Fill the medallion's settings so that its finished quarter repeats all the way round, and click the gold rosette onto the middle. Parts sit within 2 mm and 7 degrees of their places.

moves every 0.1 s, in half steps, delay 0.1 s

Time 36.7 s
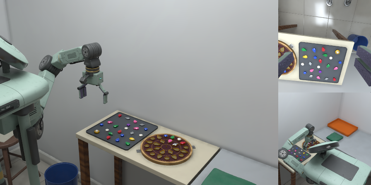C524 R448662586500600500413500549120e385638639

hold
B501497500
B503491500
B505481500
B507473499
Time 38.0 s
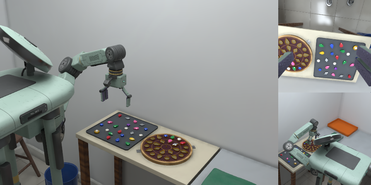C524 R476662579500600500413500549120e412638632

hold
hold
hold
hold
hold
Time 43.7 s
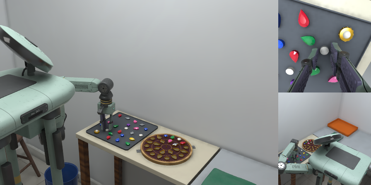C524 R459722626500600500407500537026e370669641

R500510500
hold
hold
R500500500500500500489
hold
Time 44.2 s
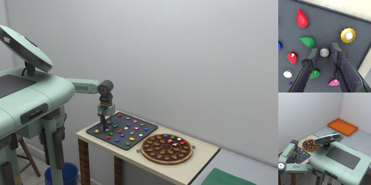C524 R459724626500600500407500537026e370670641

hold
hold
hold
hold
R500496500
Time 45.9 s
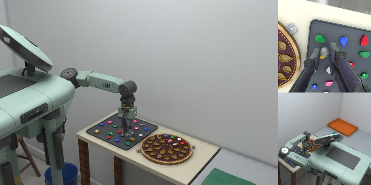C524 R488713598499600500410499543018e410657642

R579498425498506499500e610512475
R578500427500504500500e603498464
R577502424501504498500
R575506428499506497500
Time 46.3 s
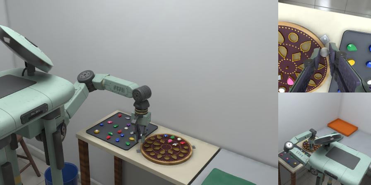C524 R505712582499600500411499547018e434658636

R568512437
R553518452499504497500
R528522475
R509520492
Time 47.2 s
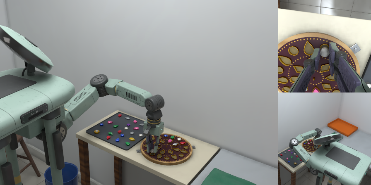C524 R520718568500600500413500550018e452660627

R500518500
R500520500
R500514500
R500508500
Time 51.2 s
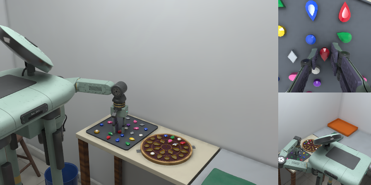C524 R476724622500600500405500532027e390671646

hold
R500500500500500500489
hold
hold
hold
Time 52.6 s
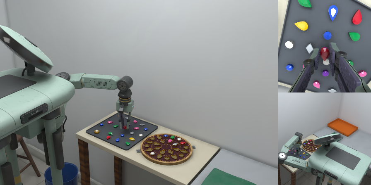C524 R486715619499600500402500520019e398665645

R599488471501466498500
R600492469501466498500
R599494471501466498500
R599498471501466498500
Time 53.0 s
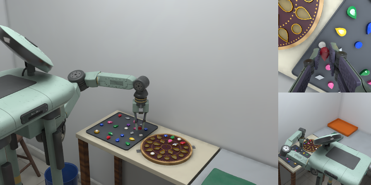C524 R505713614499600500400499498019e420660642

R597502470501468498500
R588508474501470498500
R575516478501472498500
R548522488500482496500
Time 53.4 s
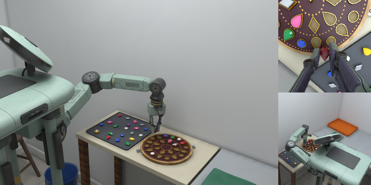C524 R527713607499600500404499472019e440659634

R524526495499492497500
R504520500
hold
R497502501
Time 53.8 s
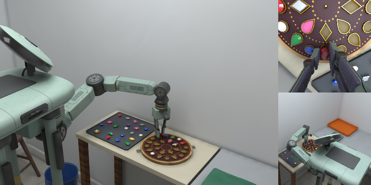C524 R531718606500600499406500466019e445661632

hold
hold
hold
R500510500
R499518502
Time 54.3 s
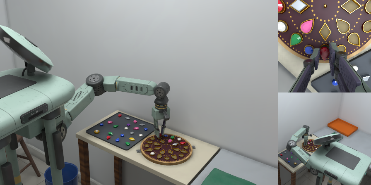C524 R531718606500600500406500467019e445661632

R499520502
R500514500501498498500
R500508500
hold
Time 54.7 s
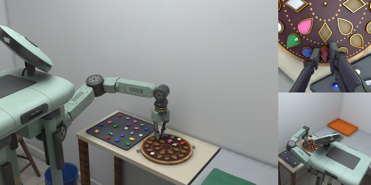C524 R531721606500600500406500466019e445663633

hold
R500502500500500500510
R500502500500500500507
hold
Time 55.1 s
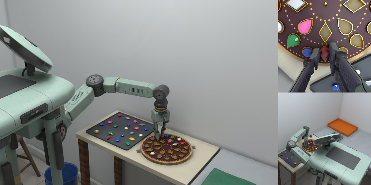C524 R531721606501600500406501466022e445663633

hold
R497492501
R498474499
R492460509500502500500
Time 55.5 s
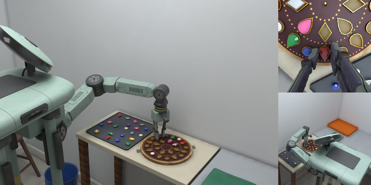C524 R531721606500600500406500466026e444663633

R480462528
R465474549500504500500
R456484562500506500500
R450494568500506500500
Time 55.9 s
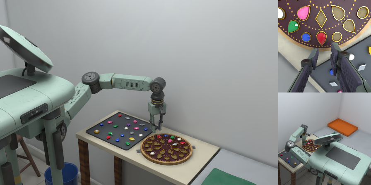C524 R526713613501600500405501468026e439660635

R448502572499506502500
R454510566499506502500
R462518552502506501500
R475524532
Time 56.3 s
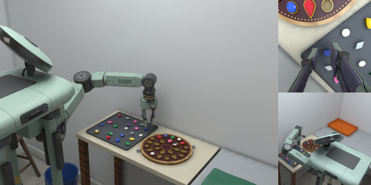C524 R516714626500600499404500472026e427661640

R489526515
R498520503
hold
hold
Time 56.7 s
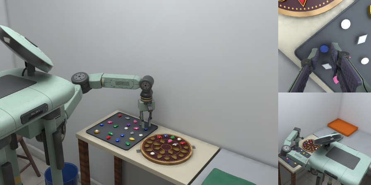C524 R513719630500600500404500473026e423663642

hold
R502514501
R502526501
R502528501
R500518500
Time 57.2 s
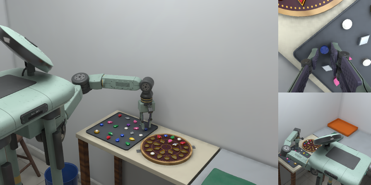C524 R513721630500600500404500473027e424664642

R500510500
hold
hold
hold
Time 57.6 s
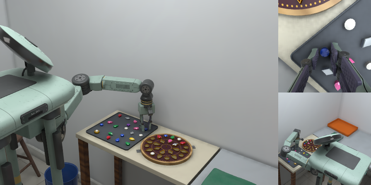C524 R513724631500600500404500473026e424665642

R500498500500500500488
hold
hold
hold
hold
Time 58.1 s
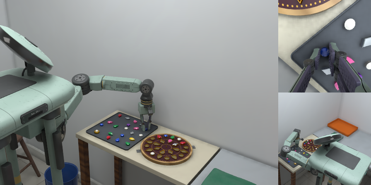C524 R513724631500600500404500473018e424665642

hold
R500490500
R500472500
R511460488
R531462469
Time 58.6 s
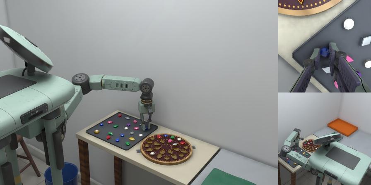C524 R513722631500600500404500473018e424664642

R551472451
R567480439
R573486431
R577490429500498500500
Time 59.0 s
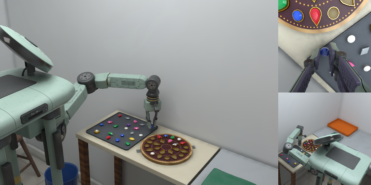C524 R523714622500600500404500473018e434661637

R577492429
R577492429
R575494428
R575498428
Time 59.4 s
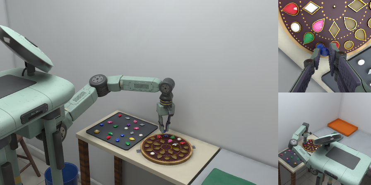C524 R539713606499600500404499472018e452661627

R574502429
R576504430499498497500
R570508434
R558516446
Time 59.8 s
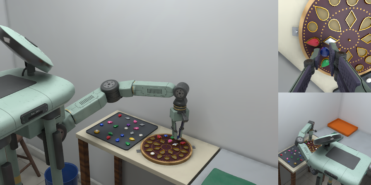C524 R553712593499600500404499472018e468663612

R537522466
R518524485
R504518497
hold
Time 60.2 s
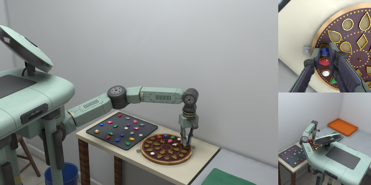C524 R564716583500600500404500472018e476666603

hold
hold
R499510502
R499518502
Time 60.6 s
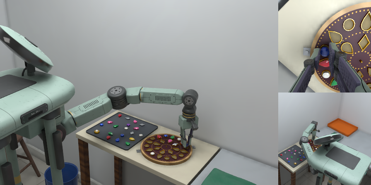C524 R564718583500600500404500472018e476667604

R501520503
R502514501
R500508500
hold
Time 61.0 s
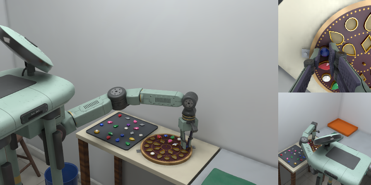C524 R564721583500600500404500472018e476668604

hold
R500500500502500501510
R500500500500500500509
R500500500500500500500
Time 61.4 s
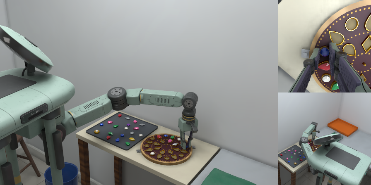C524 R564721583500600500404500471022e476668604

hold
R500498500
R500482500
R496464503
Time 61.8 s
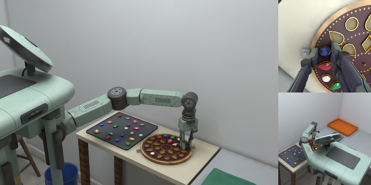C524 R564721583500600500404500471027e476668604

R479464520
R457474544
R439484564500502500500
R429490573
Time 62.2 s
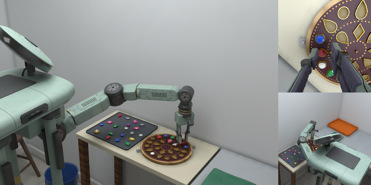C524 R557714590501600500404501472027e472664609

R427494576
R426494578499502502500e425486564
R426496578e422486557
R425498577499502502500
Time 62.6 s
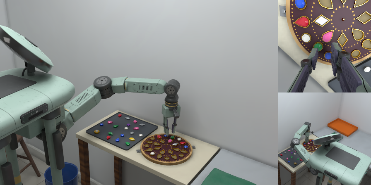C524 R542713606501600500404501473027e456661624

R425500577
R425500580
R426500578499502502500
R426502578
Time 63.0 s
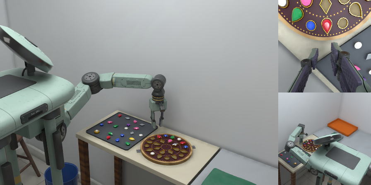C524 R526713622501600500403501474027e439660635

R428502574500502500500
R426504575
R425506577501502503500
R428508574
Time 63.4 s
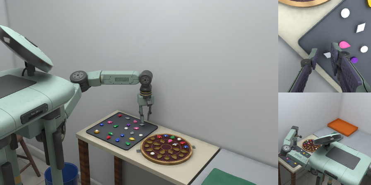C524 R510713638501600500403501475027e422661641

R440514562
R454518550500502500500
R473520528
R490520510
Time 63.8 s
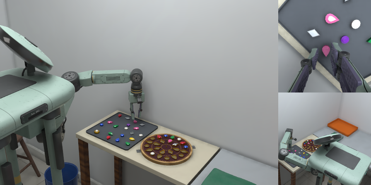C524 R498716651500600500403500477027e409663644

R500514500
hold
hold
hold
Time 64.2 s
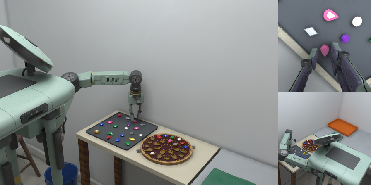C524 R498719651500600500403500477027e408664645

R499514502500496500500
R499526502
R499528502500496500500
R500518500
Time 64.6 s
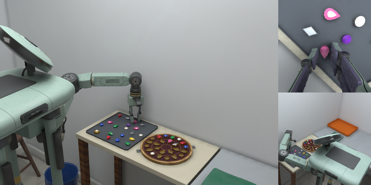C524 R498721651500600500403500475027e408666645

R498510499
hold
hold
hold
R502500501500500500489
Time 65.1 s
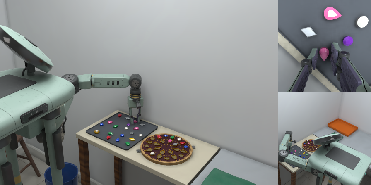C524 R498724651500600500403500474027e408667645

hold
R500500500
hold
hold
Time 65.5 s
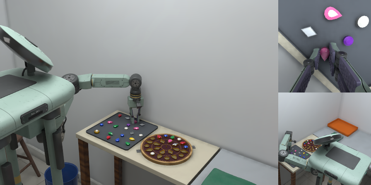C524 R498724651500600500403500474019e408667645

hold
R500488500
R500470500
R506460485500506500500
R518464455500512500500
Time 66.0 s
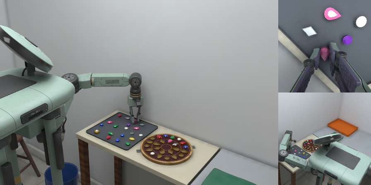C524 R498721651500600500403500474019e408665645

R531474428500518500500
R539480410500522500500
R542486400500526500500
R545488395500526500500
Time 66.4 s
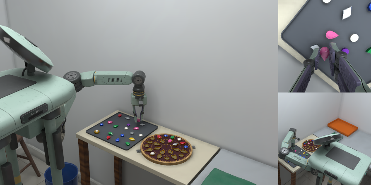C524 R502715641500600500401500484019e414662643

R547492396500526500500
R545494399498526499500
R544494397498526499500
R544496397500524500500
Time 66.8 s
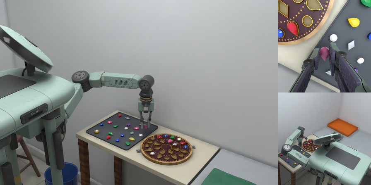C524 R513713616500600500400500505019e427660640

R545498395500526500500
R545500399500526500500
R544500397498526499500
R545502395498526499500
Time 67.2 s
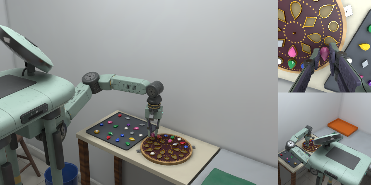C524 R522712597500600501402500522019e442660633

R542508404498524499500
R533516425500518500500
R522520448500512500500
R510522478498506499500
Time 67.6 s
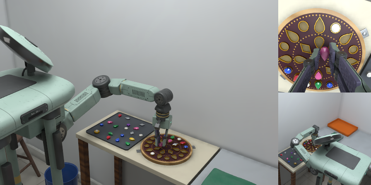C524 R531714574500600500408500540019e456661624

R502518497
hold
hold
hold
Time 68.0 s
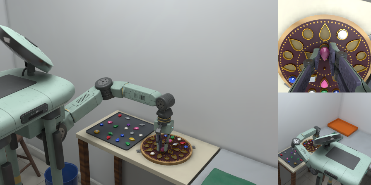C524 R533718572500600500409500542019e458663623

R500510500
R500518500
R500520500
R500514500
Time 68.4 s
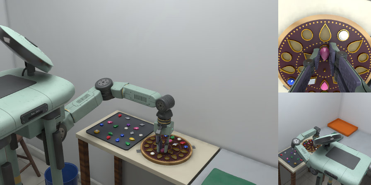C524 R533720571500600500409500542019e459664623

hold
hold
hold
R500500500500502500510
R500500500500502500507
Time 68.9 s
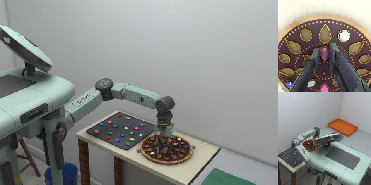C524 R533721571500600500409500542019e459664623

hold
hold
R500490500
R500472500
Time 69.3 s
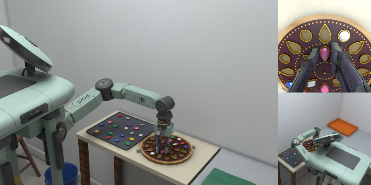C524 R533721571500600500410500543026e459664623

R489462515
R469468538
R450478564500502500500
R437486579
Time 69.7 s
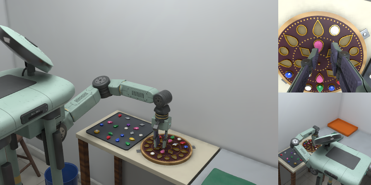C524 R528714577500600500410500543026e455661625

R431492585500502500500
R427496592502502501500
R428498591502504501500e406498541
R429500589499504502500
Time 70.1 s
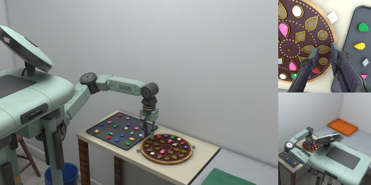C524 R514713595501600500411501545026e437661636

R429500589
R431502590499502502500
R430504592502504501500
R429508589
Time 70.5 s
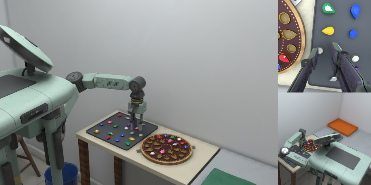C524 R499713614501600499412501547026e416663643

R435512583502502501500
R447516569
R466520545499502502500
R484522521
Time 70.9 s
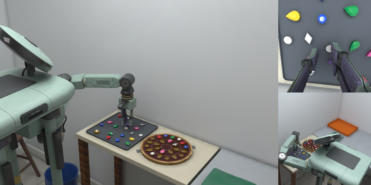C524 R486716630501600500412501548026e399667646

R497518505
R500508500502500501500
hold
hold
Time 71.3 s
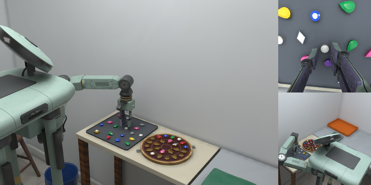C524 R485718631500600500413500549026e397669646

hold
R500514500
R500528500
R500528500
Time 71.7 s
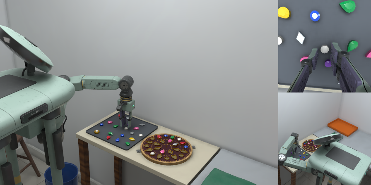C524 R485720631500600500413500549026e397669646

R500520500
R500510500
hold
hold
